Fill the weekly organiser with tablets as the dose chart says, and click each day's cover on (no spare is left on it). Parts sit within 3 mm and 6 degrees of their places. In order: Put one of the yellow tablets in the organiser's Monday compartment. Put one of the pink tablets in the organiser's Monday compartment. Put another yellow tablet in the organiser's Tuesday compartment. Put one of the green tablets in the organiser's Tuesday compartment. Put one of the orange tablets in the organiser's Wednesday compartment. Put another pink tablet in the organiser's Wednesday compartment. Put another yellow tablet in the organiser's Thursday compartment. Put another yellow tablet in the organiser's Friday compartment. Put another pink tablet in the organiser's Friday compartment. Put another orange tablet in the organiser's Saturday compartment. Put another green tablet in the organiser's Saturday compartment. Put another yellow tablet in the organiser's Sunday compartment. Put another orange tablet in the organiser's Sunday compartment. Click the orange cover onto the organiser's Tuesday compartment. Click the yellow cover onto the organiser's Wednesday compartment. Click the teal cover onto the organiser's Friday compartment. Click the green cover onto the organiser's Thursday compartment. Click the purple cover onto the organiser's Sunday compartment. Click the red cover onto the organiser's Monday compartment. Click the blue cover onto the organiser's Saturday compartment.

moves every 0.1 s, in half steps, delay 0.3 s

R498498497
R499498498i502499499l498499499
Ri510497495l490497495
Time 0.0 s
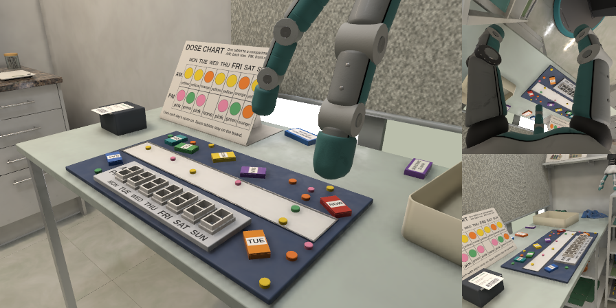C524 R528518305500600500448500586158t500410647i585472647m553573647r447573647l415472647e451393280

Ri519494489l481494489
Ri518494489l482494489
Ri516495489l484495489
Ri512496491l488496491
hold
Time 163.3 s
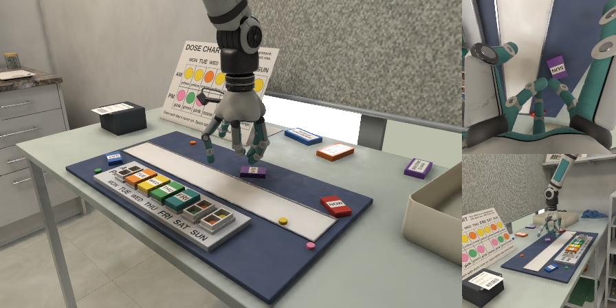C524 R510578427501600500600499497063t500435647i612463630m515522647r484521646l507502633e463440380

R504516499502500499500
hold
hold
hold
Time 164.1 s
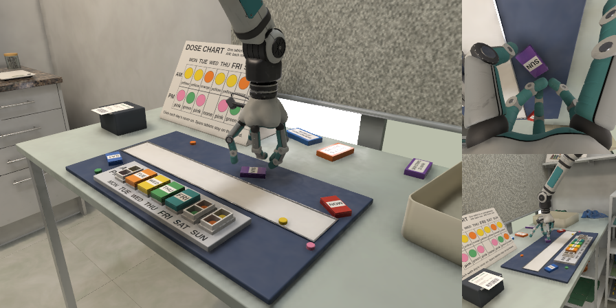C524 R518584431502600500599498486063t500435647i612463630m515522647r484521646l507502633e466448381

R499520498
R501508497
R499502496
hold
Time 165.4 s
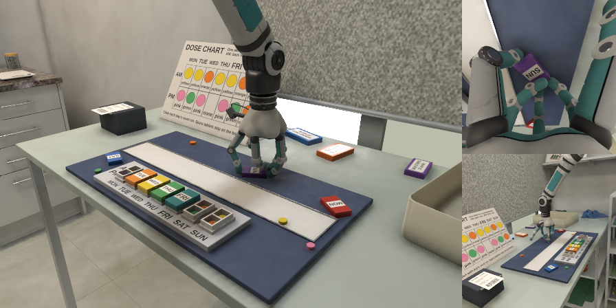C524 R518590432502600500599498486051t500447647i612463630m514519647r486519647l507502633e467452382

Rm497494497r503493497
Rt500510499m497493497r502492496
hold
hold
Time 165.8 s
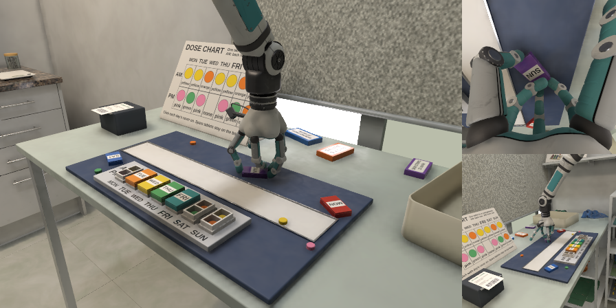C524 R518589432502600500599498486049t500448647i612463630m513519647r487519648l507502633e467452382

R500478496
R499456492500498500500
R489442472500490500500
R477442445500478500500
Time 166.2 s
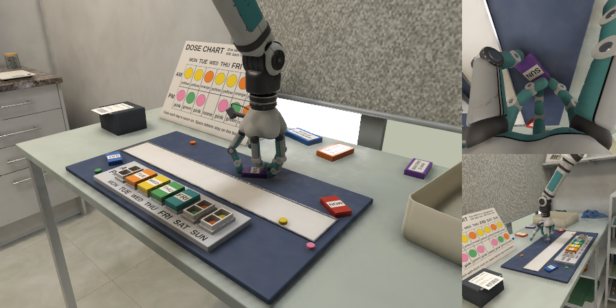C524 R518589432502600499599498486049t500448647i612463630m513519647r487518647l507502633e467451382

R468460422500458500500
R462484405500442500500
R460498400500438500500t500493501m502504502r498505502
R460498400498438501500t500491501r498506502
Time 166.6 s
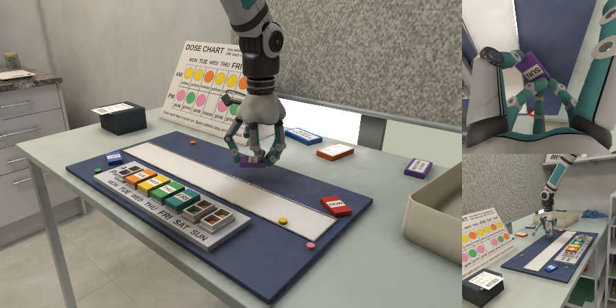C524 R515578424502600500600498498040t500454646i612463630m511515645r488515646l507502633e464436376

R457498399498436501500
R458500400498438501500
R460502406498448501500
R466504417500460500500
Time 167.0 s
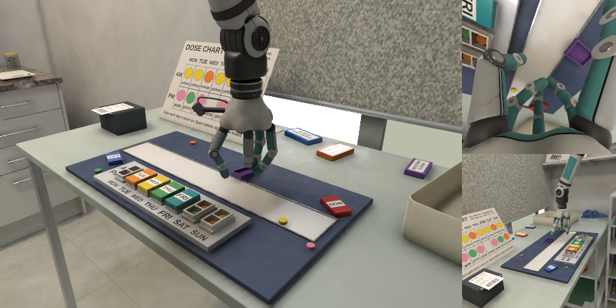C524 R506577402502600501589498545045t500450647i612463630m512517646r487517646l507502633e463426367

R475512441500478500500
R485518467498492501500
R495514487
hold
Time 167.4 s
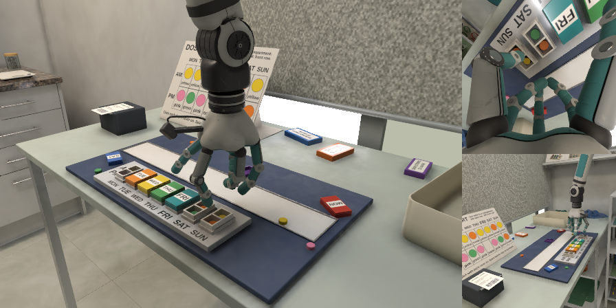C524 R498578383502600502568497573048t500449647i612463630m513518647r487518647l507502633e464421360

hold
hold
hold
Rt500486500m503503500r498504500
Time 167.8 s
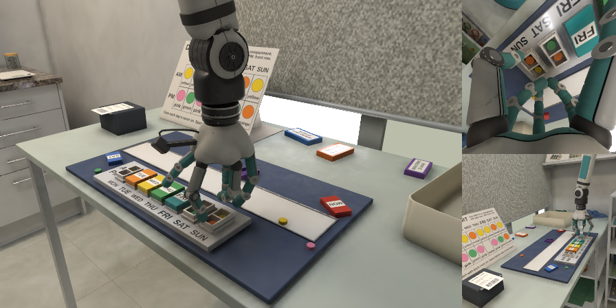C524 R497581381502600501567498574048t500449647i612463630m513518647r487518647l507502633e465422360

hold
Rm502503500r498503500
hold
hold
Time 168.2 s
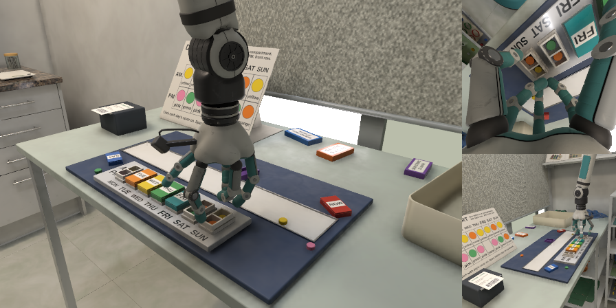C524 R497580381502600501567498574058t500439647i612463630m515520647r486520647l507502633e465422360

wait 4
R500488506
R506480521
R514484548500502500500
R521494573500506500500
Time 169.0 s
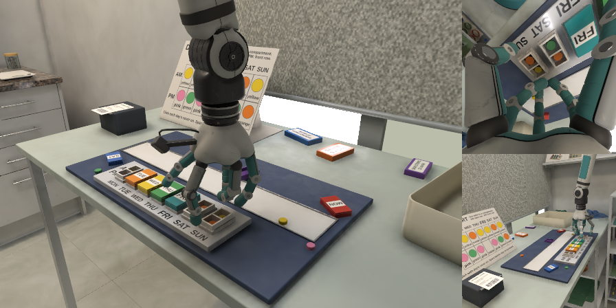C524 R497580381501600501567498574062t500435647i612463630m515521647r485521647l507502633e465422360

R524498587501508502500
R527498593503508501500
R527498593502508499500
R526498591502508499500
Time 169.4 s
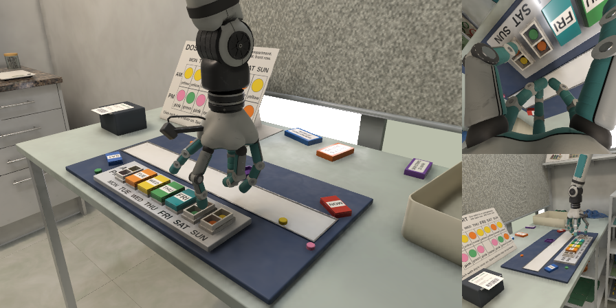C524 R500578393501600501569499572062t500435647i612463630m515521647r485521647l507502633e463425367

R527498593502508499500
R527498593502508499500
R526504584500508500500
R521512571
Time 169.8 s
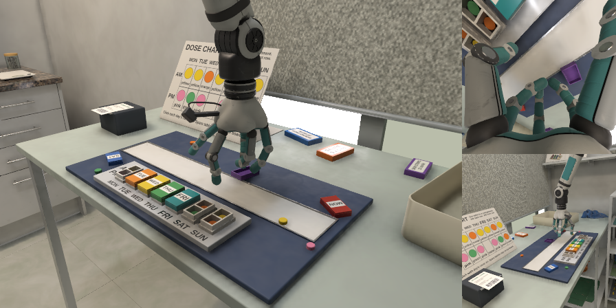C524 R506578414501600501574499568062t500435647i612463630m515521647r485521647l507502633e462433375

R513522544502502499500
R506524517
R503514501
hold
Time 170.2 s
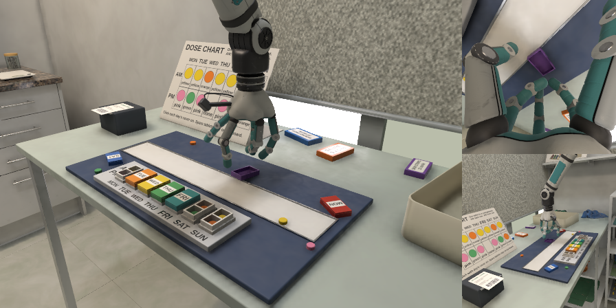C524 R511580432501600500577499564062t500435647i612463630m515521647r485521647l507502633e463443382

hold
hold
hold
R502510499494498507500
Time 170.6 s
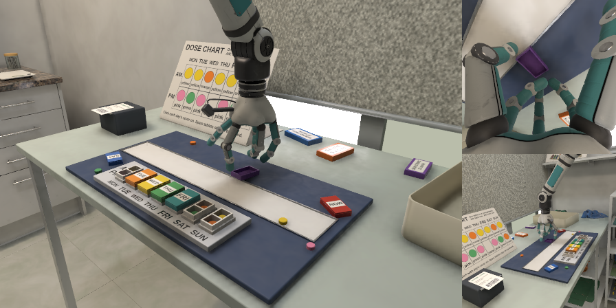C524 R512583434501600501577498564062t500435647i612463630m515521647r485521647l507502633e463445383

R503520501490496512500
R503526501493498509500
R502522499
R499514496
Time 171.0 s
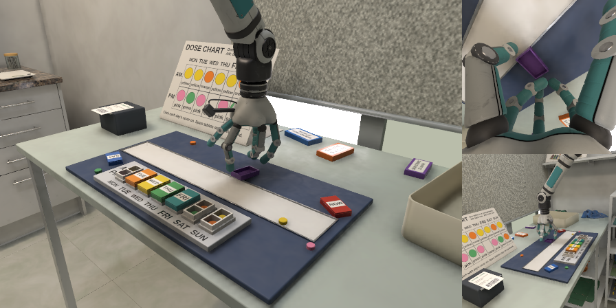C524 R512585434497600497576504565062t500435647i612463630m515521647r485521647l507502633e465450384

R499508496
hold
hold
hold
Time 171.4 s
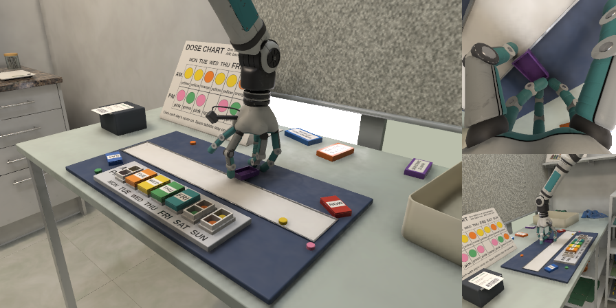C524 R512589434495600496576506565062t500435647i612463630m515521647r485521647l507502633e465454385

Rt500514500m498497500r502497500
hold
hold
hold
Rt500504499m498497499r501497499
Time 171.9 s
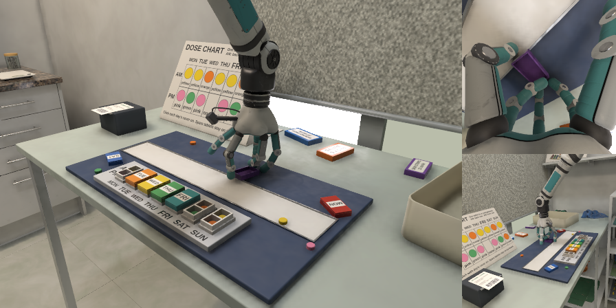C524 R512590434495600496576506565056t500442647i612463630m515520647r485520647l507502633e465454385

Rt500506499m498496499r502496499
Rt500508498m497495498r502495499
Rt500509498m497494497r503494498
Rt500510498m497493496r503493497
Rt500510499
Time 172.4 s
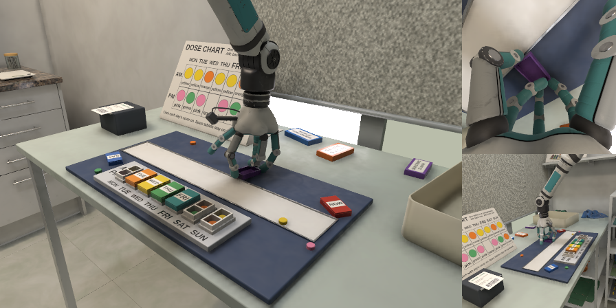C524 R512589434495600496576506565050t500448647i612463630m513519647r486519647l507502633e466454385

hold
hold
R496478500
R487460505
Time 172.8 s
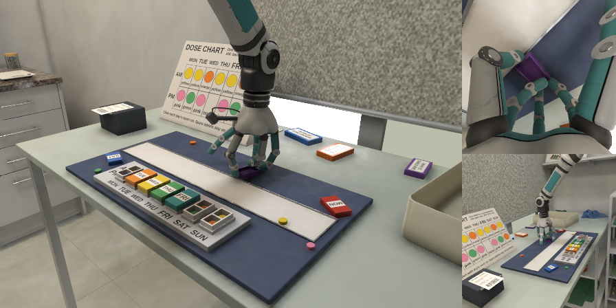C524 R512589434495600496576506565049t500448646i612463630m513519646r487519647l507502633e466454385

R457464521500498500500
R426478537
R409488547500496500500
R404494551502496499500
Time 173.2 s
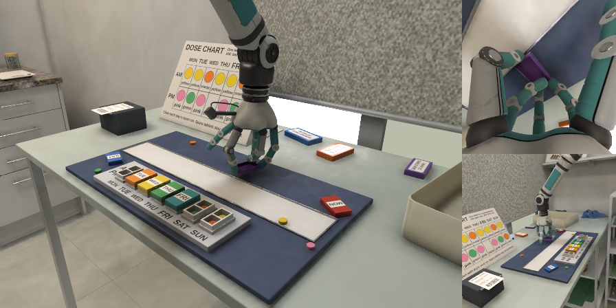C524 R510584436496600496576506565049t500448647i612463630m513519646r487519647l507502633e462449385

R403498549502496499500
R406498551502496499500
R406498551504494499500
R403498549
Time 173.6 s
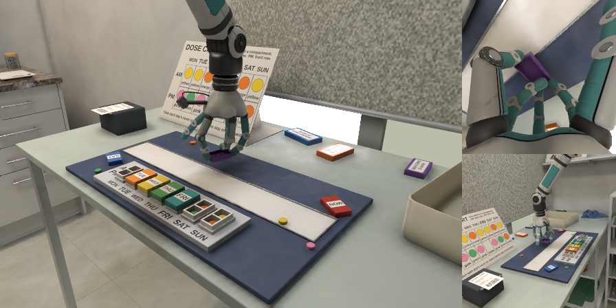C524 R490583447496600496574505567049t500448647i612463630m513519646r487519647l507502633e451445392

R403498549502496499500
R403498549502494499500
R405498549502494499500
R406496551504496499500
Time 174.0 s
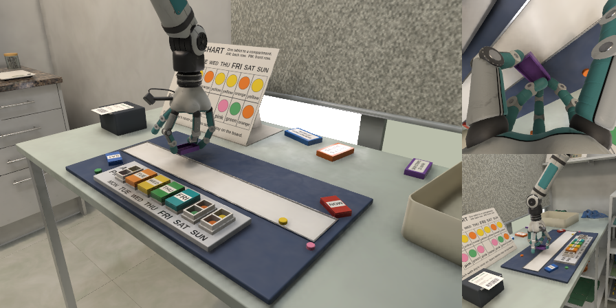C524 R469583458498600498572503570049t500448647i612463630m513519646r487519647l507502633e440444398

R404496551504496499500
R403498549502496499500
R409502547502496499500
R419506541
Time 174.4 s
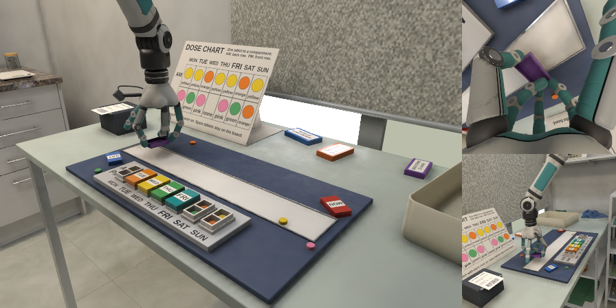C524 R447583470499600499569501572049t500448647i612463630m513519646r487519647l507502633e427446403

R444514528
R471520513
R491512504
R497502499
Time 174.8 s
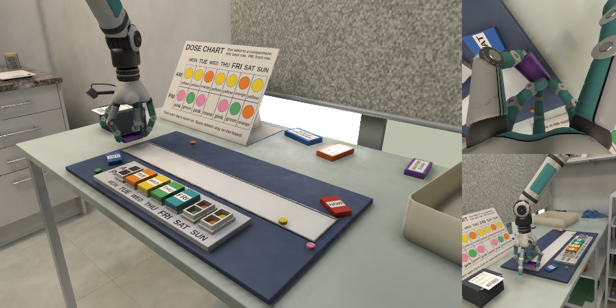C524 R428584481500600499567500574049t500448647i612463630m513519646r487519647l507502633e418452407

hold
hold
hold
R499506498
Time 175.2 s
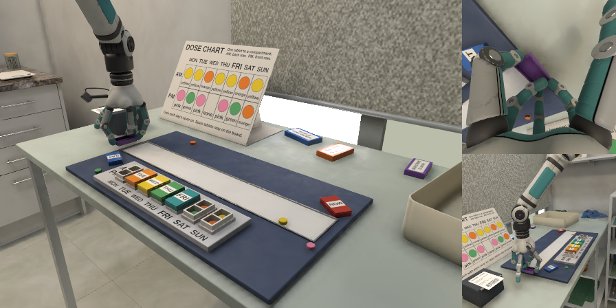C524 R426587482500600500567500574049t500448647i612463630m513519646r487519647l507502633e417454408

R499514498
R499512498
R499506498
hold
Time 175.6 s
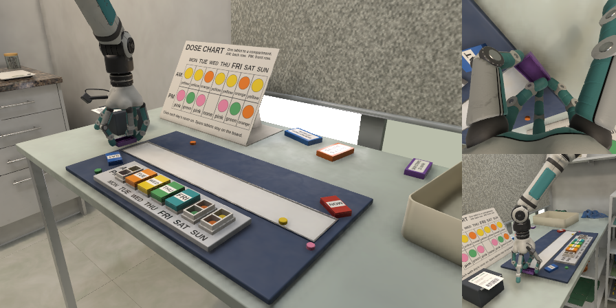C524 R426589482500600500567500574049t500448647i612463630m513519646r487519647l507502633e417456408

R500498496
hold
hold
Rt500486500m504506499r495507500
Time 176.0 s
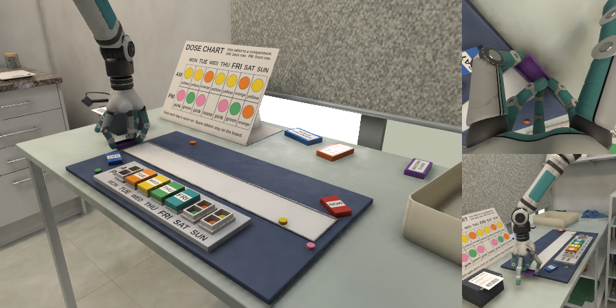C524 R426590482500600500567500574049t500448647i612463630m513518646r487518647l507502633e417456408

Rt500473498r496506499
Rt500472497r496506499
Rt500488498m506507501r496506500
Rt500506501m503504501r497503501
Rt500512502m502502501
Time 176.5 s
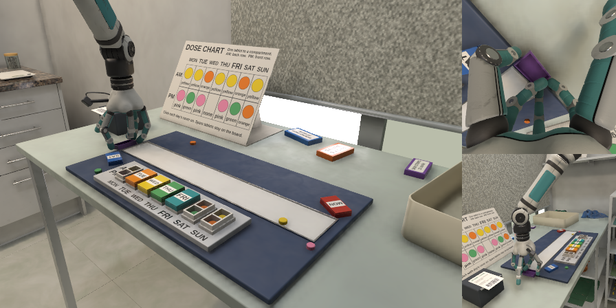C524 R426590482500600500567500574068t500430646i612463630m516522645r484523646l507502633e417456408

Rt500510501r498502501
Rr497502501
Rt500502500r496503502
hold
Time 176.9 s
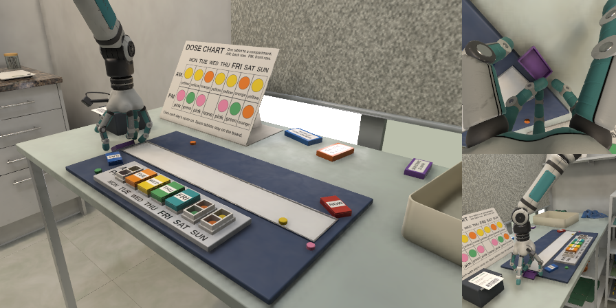C524 R426590482500600500567500574073t500431646i612463630m519527646r482526646l507502633e417456408

Rr495503502
Rr495503502
R500494496r494503502
R500472496
R500452496
R499460498r500500499
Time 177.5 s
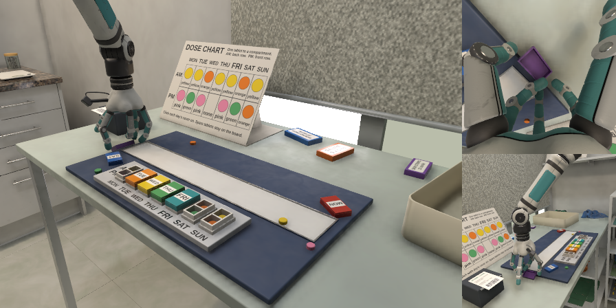C524 R426589482500600500567500574072t500434646i612463630m519527646r481527647l507502633e417456408

Rr504498498
hold
hold
Rt500490500m496494501r506493500l505501493
